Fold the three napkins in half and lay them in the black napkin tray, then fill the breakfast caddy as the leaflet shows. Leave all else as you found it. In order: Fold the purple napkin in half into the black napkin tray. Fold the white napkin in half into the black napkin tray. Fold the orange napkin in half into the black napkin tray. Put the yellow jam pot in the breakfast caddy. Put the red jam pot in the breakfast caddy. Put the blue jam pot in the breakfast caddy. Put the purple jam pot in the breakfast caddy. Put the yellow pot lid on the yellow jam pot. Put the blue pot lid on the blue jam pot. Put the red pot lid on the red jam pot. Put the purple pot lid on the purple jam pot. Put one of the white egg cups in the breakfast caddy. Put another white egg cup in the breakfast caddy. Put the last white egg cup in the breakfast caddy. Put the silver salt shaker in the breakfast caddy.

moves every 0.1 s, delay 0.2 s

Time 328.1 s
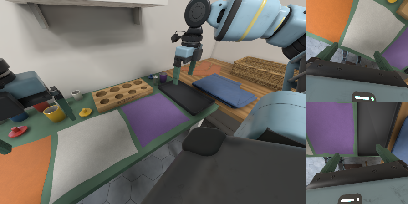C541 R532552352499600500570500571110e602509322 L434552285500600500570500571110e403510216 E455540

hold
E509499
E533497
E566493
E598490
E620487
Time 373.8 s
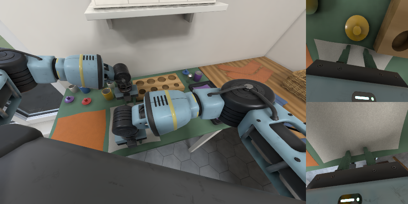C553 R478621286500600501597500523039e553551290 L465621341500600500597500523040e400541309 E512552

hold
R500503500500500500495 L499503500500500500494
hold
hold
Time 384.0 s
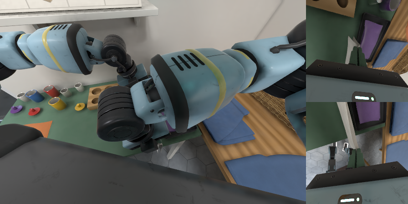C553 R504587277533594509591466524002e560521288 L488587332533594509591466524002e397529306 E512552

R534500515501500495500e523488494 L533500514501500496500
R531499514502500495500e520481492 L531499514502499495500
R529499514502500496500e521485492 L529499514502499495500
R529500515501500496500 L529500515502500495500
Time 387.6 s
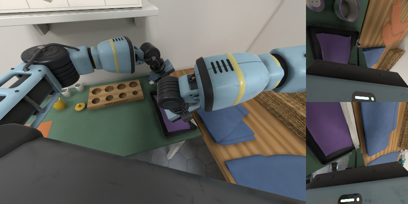C553 R538596305551585514582447522002e581522285 L523596360551585514582447522002e428542316 E512552

hold
hold
R493506498 L494506498
R486512496 L487512496
R484514496 L483515496
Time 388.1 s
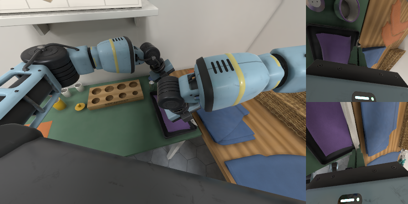C553 R538596305551585514582447522002e581522285 L523596360551585514582447522002e428542316 E512552

R485514496 L485514496
R487515496 L486515496
R487516496 L487516496
R488515496 L488515497
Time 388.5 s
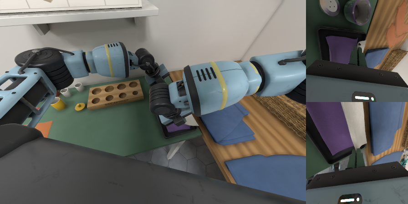C553 R532602303551585514582447522002e575526287 L517602358551585514582447522002e422544315 E512552

R489514497 L489514498
R491513498 L491513498
R492511498 L492512497
R493510498 L493510498
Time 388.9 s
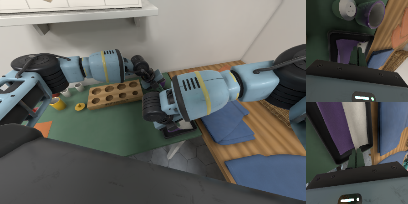C553 R527609302551585514582447522002e569531289 L511609357551585514582447522002e417548314 E512552

R494509498 L494509499
R496508498 L496507499
R497506499e495502501 L497506499
R498503500e496499500 L498504499e499499500
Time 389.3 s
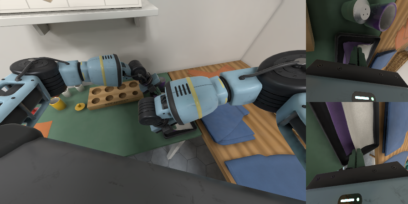C553 R524613301551585514582447522002e565535290 L508613356551585514582447522002e414550313 E512552

L499501500
R500500500
hold
hold
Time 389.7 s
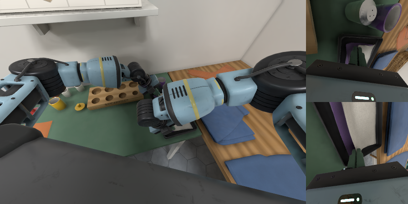C553 R523615301551585514582447522002e564535290 L507615356551585514582447522002e414550313 E512552

hold
R499500500500500500510 L499500500500500500510
L498500500
R498500499 L498500499
R497499499 L498500499
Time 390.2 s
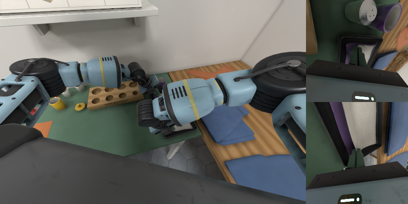C553 R522615301551585514582447522005e564535290 L507615355551585514582447522006e413550313 E512552

R497499499500500499500 L497499499500500499500
R496499499 L496498499
R495498499500500499500 L495498499501500499500
R495496499501500498503 L495497499501500498503
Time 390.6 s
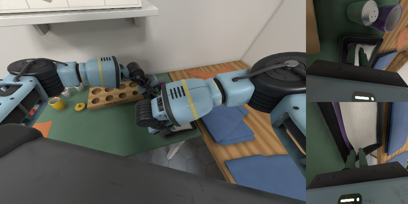C553 R521615300551585514582447522012e563535290 L506615355551585514582447522012e412550312 E512552

R495495499 L494496498
R494495498500500499504 L494495498500500499504
R493493498500500501500 L494492498500500501500
R492491498499500503503 L493491498499500503503
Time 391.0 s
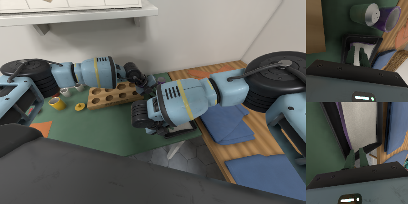C553 R519614300553583515580445522015e560535290 L504614354553583515580445522015e409550311 E512552

R492489497499500504500 L492488498498500504500
R492487497499500505504 L492486497498500505504
R491486497499500505500 L491486496499500505500
R490487496498500505505 L489487496499500505505
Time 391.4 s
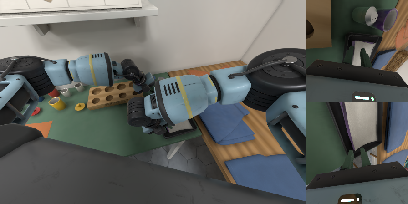C553 R516610299550585514582448523022e559533290 L501610354550585514582448523022e407547311 E512552

R487489495498500506500 L487490496498500507500
R485491495498500509504 L486491495497500509504
R483493494497500510500 L484493493497500510500
R482494493497500510505e503500500 L481493492497500510505
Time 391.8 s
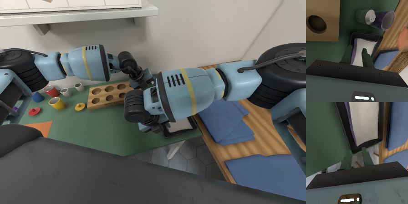C553 R511604297543590512586455524031e561531290 L496604352543590512586456524031e405542311 E512552

R479494492497500510500e501499500 L478494492497500510500e497486498
R479494491497500510500 L479495492497501510500
R487497494 L488496495
L496500498499500502500
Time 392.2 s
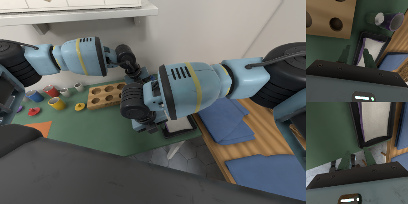C553 R503601294529596508592470525040e562531289 L487601348529596508592470526040e404536310 E512552

R499500501500500501500
hold
R499501499500500500503 L498501499500500501503
R489505496499501503500 L490505496499500504500
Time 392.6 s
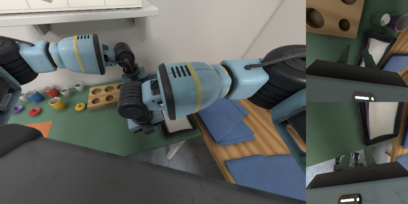C553 R500600292523597506594476526040e562532290 L484600347524597506594476526040e404535310 E512552

R478509493498501506505 L480509493499501506500
R473511492498501508500 L475511492498501507500
R472511492499501508503 L475511491498501508505
R473511491499501508500 L476511491498501508500
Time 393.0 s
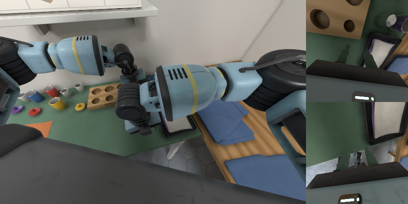C553 R495602291519598504595481525045e560534290 L480602345519598505595481525043e402535309 E512552

R474511491498501508500 L476511491498501508500
R474511492498501508500 L476511491498501508500
R475510493498501507500e489510500 L477510492498501507500
R485505495499500504500e493504500 L486506495499501504500e497498498
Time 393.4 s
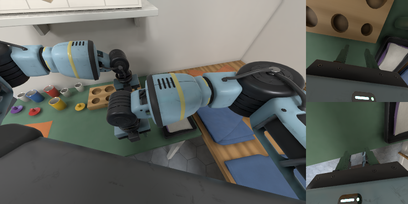C553 R483607287507600502597493524048e555541290 L469607342507600502597493524048e398535307 E512552

R495502498500500502503e499501500 L495502498499500502503
R499500500500500501500
L501501500500500500500
hold
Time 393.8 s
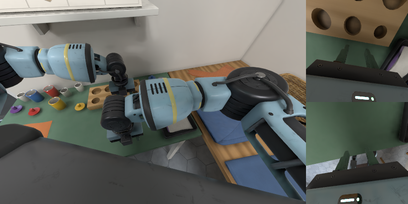C553 R476609285500600500597500524049e552543290 L463609339500600500597500523051e396534306 E512552

hold
hold
hold
E507498
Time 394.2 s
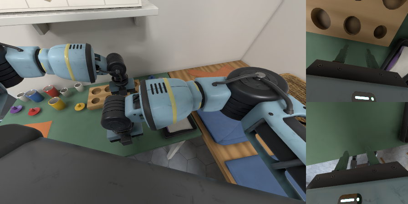C553 R476610285500600500597500524051e552543290 L463610339500600500597500523051e396535306 E512552

E527495
E558490
E591484
E619479
E638475
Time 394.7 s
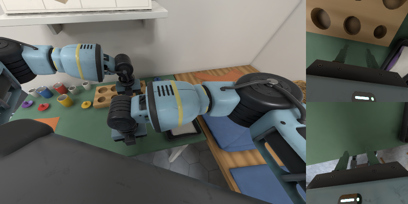C552 R481610287500600500599500514051e557543284 L474610342500600500599500514051e404535316 E518551

E645474
E642475
E625478
E599483
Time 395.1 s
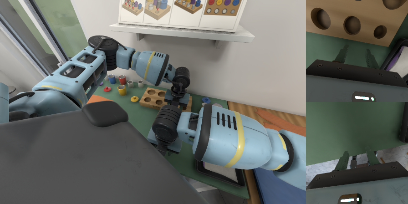C546 R513612286500600500591500459051e577545243 L537612337500600500591500459051e464537352 E550545

E565489
hold
hold
hold
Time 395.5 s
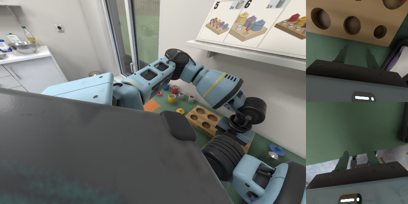C541 R538614272500600500562500421051e574547205 L582614307500600500562500421051e524539353 E577541

hold
hold
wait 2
E491501
E469504
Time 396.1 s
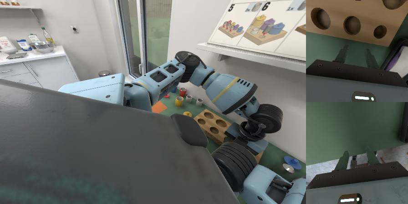C541 R540614270500600500558500418051e573547201 L586614302500600500558500418051e530539352 E580540

E438509
E405514
E379519
E362521
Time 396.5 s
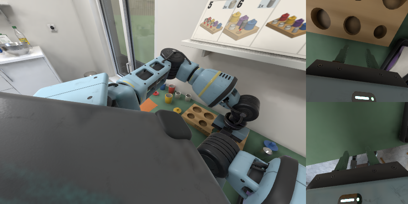C542 R533613277500600500570500429051e576546214 L572613316500600500570500429051e510538356 E571541

E357522
E365521
E384518
E413513
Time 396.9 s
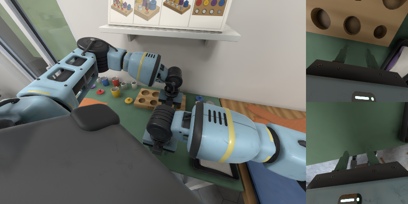C547 R500611288500600500598500480051e571545261 L512611343500600500598500480051e437536341 E537547

E448508
hold
hold
hold
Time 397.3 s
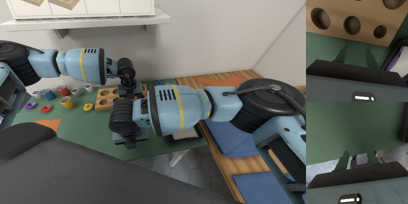C551 R479610286500600500599500517051e556543286 L470610341500600500599500517051e401535313 E516550

hold
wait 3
B499502500
B498504500
B496507500
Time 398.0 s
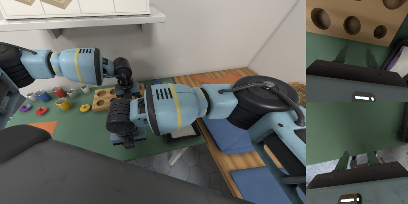C551 R478610285500600500598500519051e555543287 L468610340500600500598500518051e400535311 E515550

B495510500
B494513500
B492515500
R500500500 B490518500
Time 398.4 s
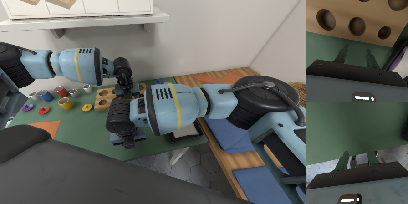C551 R478610285500600500598500519051e555543287 L468610340500600500598500518051e401535311 E515550

B489521500
B489523500
B488525500
B486527500
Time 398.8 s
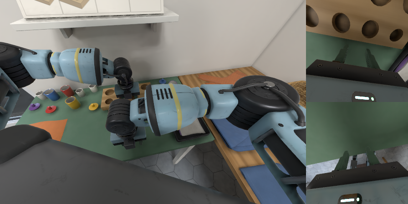C551 R478610285500600500598500519051e556543287 L468610340500600500598500518051e401535311 E515550

B485529500
L499499499 B484531500
B483532500
B482534500
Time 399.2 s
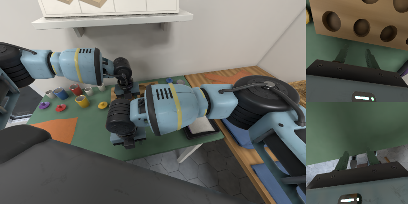C551 R478610285500600500598500519051e557543287 L468610340500600500598500518051e402535311 E515550

B482536499
B482537499
B481537500
B480538500
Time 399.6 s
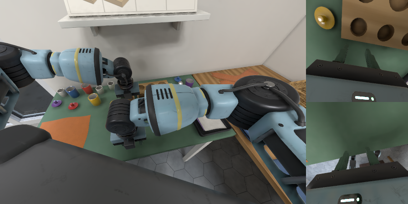C551 R478610285500600500598500519051e557543287 L468610340500600500598500518051e402535311 E515550

B480539500
B480539500
B480539500
B480539500
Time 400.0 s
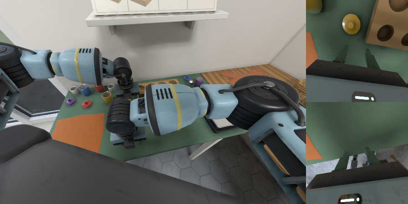C551 R478610285500600500598500519051e557543287 L468610340500600500598500518051e402535311 E515550

B480538500
B480538500
B481537500
B482536500
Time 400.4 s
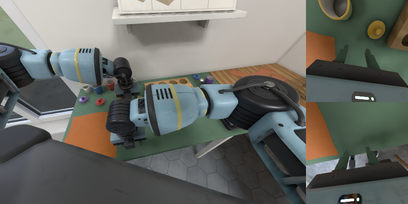C551 R478610285500600500598500519051e557543287 L468610340500600500598500518051e402535311 E515550

B482535500
B483534500
B484532500
B484530499
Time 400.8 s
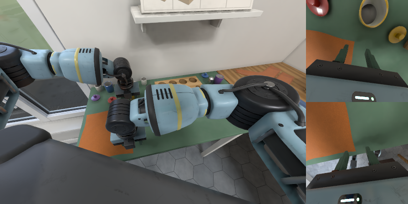C551 R478610285500600500598500519051e557543287 L468610340500600500598500518051e402535311 E515550

B485529499
B486527500
B488524500
B489522500
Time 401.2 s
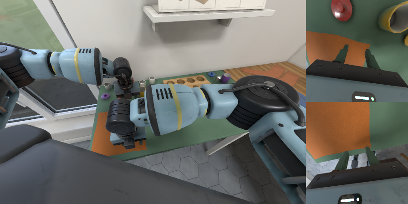C551 R478610285500600500598500519051e556543287 L468610340500600500598500518051e402535311 E515550

B490520500
B491517500
B492514500
B494512500
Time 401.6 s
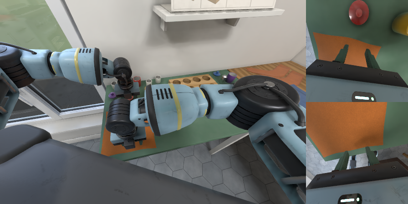C551 R478610285500600500598500519051e556543287 L468610340500600500598500518051e401535311 E515550

B496509500
B497506500
B498504500
hold
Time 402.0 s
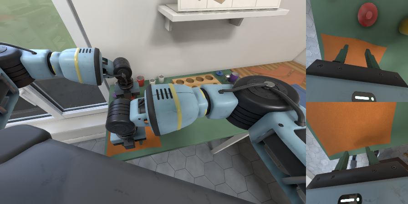C551 R479610285500600500598500519051e555543287 L468610340500600500598500518051e401535311 E515550

hold
hold
R501508500 L500508501
R500516500 L499516501
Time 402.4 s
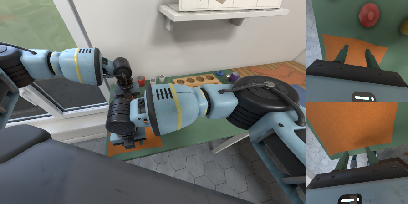C551 R478610285500600500598500519051e555543287 L468610340500600500598500518051e400535311 E515550

R500517500 L499518501
R500514500 L499515502
R501513500 L499512501
R500511500 L500511500
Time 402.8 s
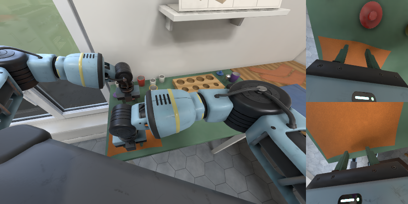C551 R479616285500600500598500519051e555546286 L468616341500600500598500518051e401538311 E515550

R500508500 L500508500
R500506500 L500506500
R500505500 L500506500
R500505500 L500505500
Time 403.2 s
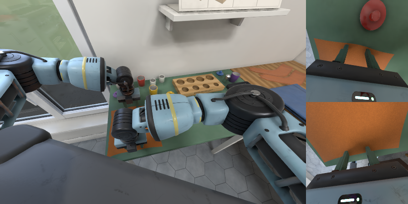C551 R479621285500600500598500519051e554549286 L468620341500600500598500518051e401540312 E515550

R500503500 L500503500
R500503500500500500497 L500503500500500500497
R500503500500500500496 L500503500500500500509
hold
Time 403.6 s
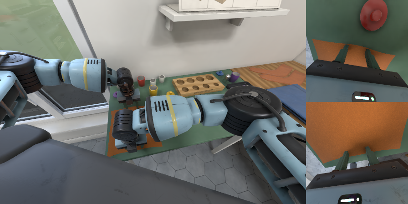C551 R479622286500600500598500519049e554550286 L468622341500600500598500518049e402541312 E515550

hold
hold
hold
R500503500500500500497 L500503500500500500494
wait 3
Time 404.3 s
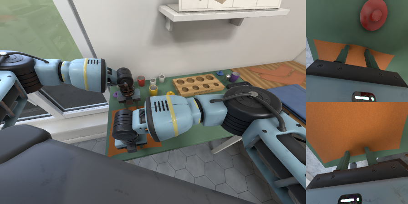C551 R479622286500600501598500519045e554550286 L468622341500600501598500519044e402541312 E515550

R500503500499500500493 L499503500499500500495
hold
hold
hold
